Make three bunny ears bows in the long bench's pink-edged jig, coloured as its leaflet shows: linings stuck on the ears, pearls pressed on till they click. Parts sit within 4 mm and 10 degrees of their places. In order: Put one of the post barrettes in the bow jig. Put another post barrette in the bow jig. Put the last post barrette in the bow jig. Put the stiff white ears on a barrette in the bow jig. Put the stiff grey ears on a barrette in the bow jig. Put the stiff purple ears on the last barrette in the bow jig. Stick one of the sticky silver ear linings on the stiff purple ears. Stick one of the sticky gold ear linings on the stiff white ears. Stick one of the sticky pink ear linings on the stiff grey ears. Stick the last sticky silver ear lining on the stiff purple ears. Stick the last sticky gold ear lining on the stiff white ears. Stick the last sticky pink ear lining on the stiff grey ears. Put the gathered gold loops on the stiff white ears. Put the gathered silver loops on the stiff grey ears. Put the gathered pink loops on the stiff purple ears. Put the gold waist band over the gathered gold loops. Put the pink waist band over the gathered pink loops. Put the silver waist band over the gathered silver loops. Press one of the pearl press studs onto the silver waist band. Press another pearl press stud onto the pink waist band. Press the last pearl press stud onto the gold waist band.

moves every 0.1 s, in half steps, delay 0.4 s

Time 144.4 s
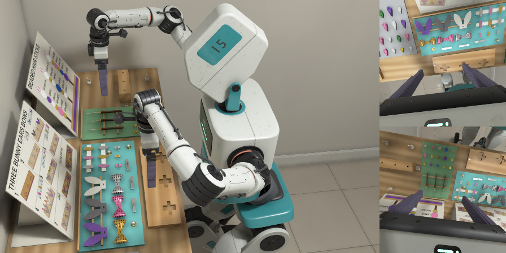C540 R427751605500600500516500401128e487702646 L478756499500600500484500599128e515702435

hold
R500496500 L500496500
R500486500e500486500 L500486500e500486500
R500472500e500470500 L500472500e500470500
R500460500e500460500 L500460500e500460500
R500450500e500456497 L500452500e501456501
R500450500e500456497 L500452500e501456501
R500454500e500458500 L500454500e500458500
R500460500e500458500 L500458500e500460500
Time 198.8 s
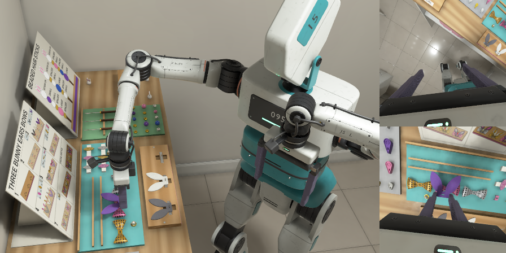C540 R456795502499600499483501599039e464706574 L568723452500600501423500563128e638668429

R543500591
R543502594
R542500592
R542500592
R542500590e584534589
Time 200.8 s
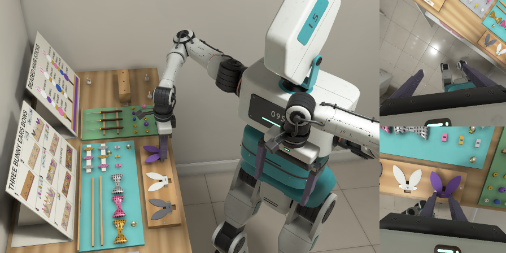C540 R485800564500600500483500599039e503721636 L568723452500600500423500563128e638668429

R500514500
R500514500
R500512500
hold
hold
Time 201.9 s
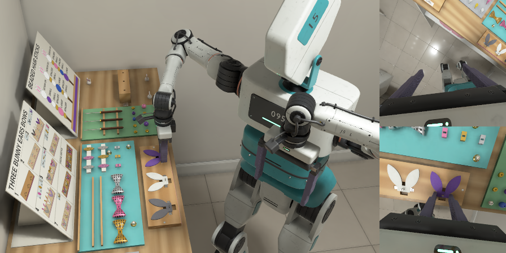C540 R485805564500600500483500599039e502720635 L568723452500600500423500563128e638668429

hold
R499480499500500500480e507508504
R490458499e513510510
R458458507e503508500
R421472513
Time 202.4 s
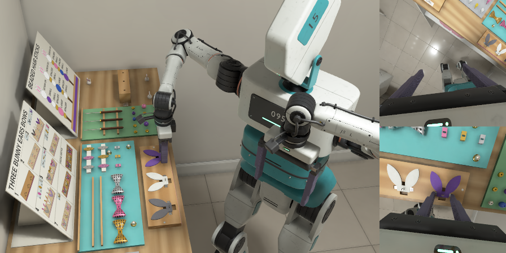C540 R485805564500600500483500599049e502720635 L568723452500600500423500563128e638668429

R401488516
R394496518
R393500517e467496480
R393500517e464500474
R393500519
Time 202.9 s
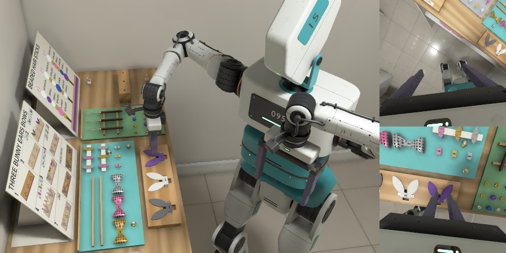C540 R473797566500600500483500599029e502722635 L568723452500600500423500563128e638668429

R394500518
R401502516
R411504515
R434510511
R459516508
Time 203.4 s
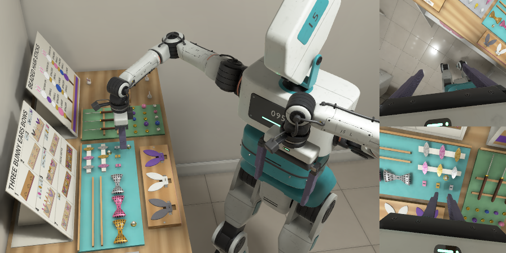C540 R443797571501600500483500599029e492720629 L568723452500600500423500563128e638668429

R482516505
R496514502
R500508500
hold
hold
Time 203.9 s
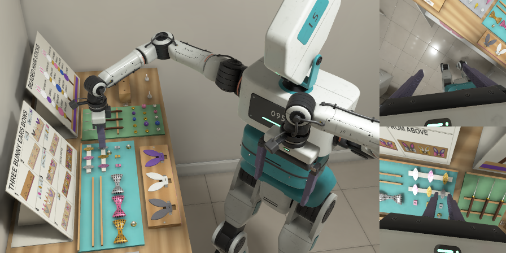C540 R425799574501600500483500599029e483715620 L568723452500600500423500563128e638668429

R499510499
R499520499
R499522499
R499516499
R500508500
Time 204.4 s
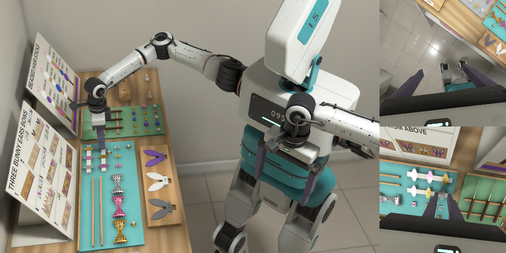C540 R425801574500600500483500599029e482715619 L568723452500600500423500563128e638668429

hold
hold
R500500500500500500471
hold
hold
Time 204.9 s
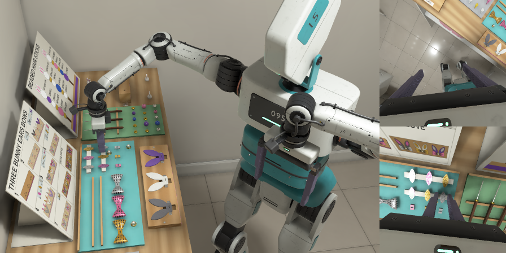C540 R425805574500600500483500599029e481715618 L568723452500600500423500563128e638668429

hold
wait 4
R501480501500502500500
R511460500500506500500
R545460496500516500500e532520533
R579474493500526500500e545526546
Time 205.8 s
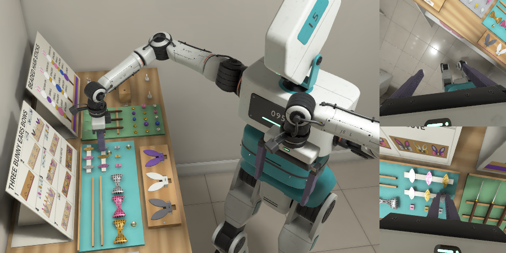C540 R425805574500600500483500599017e481715618 L568723452500600500423500563128e638668429

R597488491500530500500
R604496492500532497500
R606502491500532497500
R604502492500530497500
R596504492500526497500e540516525
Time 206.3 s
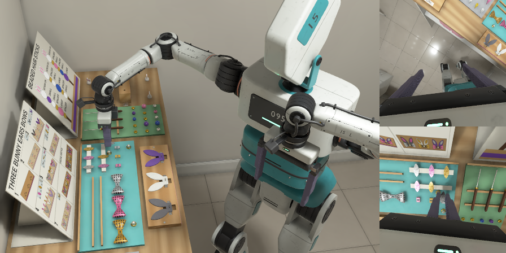C540 R434797573499600500495500600017e488718625 L568723452500600500423500563128e638668429

R583508491500524497500
R558516494500518497500
R534522499499510499500
R514520500
R504514498
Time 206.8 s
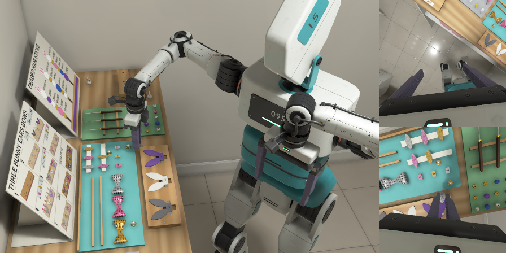C540 R462797571499600500523500597017e501722635 L568723452500600500423500563128e638668429

hold
R500502500
hold
hold
R500506500
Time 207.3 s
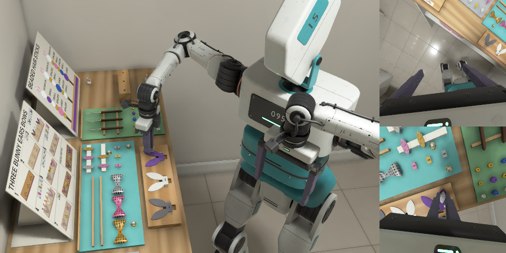C540 R471802570500600500532501595017e504722636 L568723452500600500423500563128e638668429

R501512501
R500512503500502500500
R499508501
hold
R500500497500500500510
R501500499500500500508
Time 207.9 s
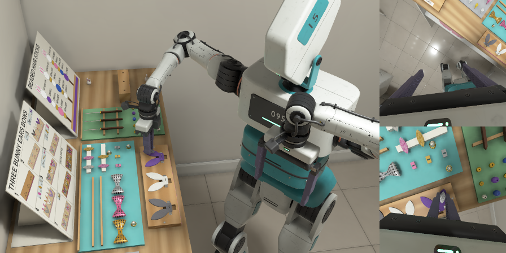C540 R471803570500600500531500595017e504722636 L568723452500600500423500563128e638668429

R500500500
hold
hold
hold
hold
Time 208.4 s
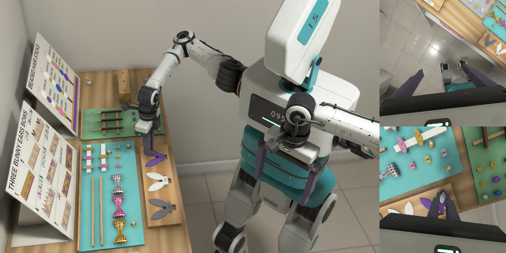C540 R471804570500600500532501595017e504722636 L568723452500600500423500563128e638668429

R500496500
R500492500
R500492500494500503500
R500494500489500503500
R500498500492500503500
R500500500
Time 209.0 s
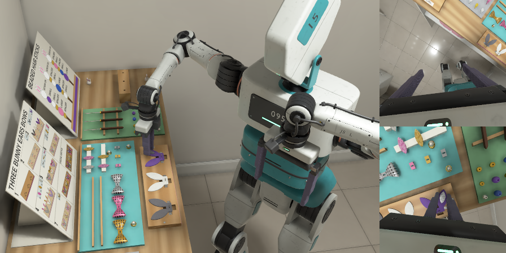C540 R471804570500600500532500595025e504722636 L568723452500600500423500563128e638668429

hold
R500500500500500500475
hold
hold
hold
hold
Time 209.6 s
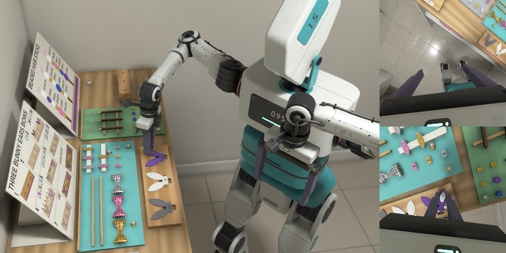C540 R470803570497600494532506594025e508723638 L568723452500600500423500563128e638668429

R500502500
R500506500
hold
hold
R500502500
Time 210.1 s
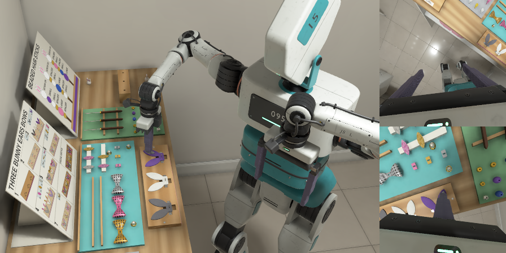C540 R470803570497600494532506594000e508723638 L568723452500600500423500563128e638668429

hold
R500502500
hold
R500504500
Re501510499
R500506500
hold
R501500501
R501494501
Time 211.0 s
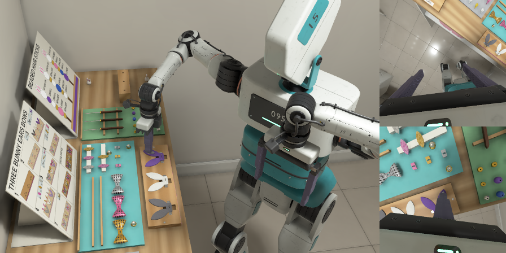C540 R470804570497600494532506594000e508723638 L568723452500600500423500563128e638668429

R500494500
hold
hold
R494480500503496497530
R480464500506492497500
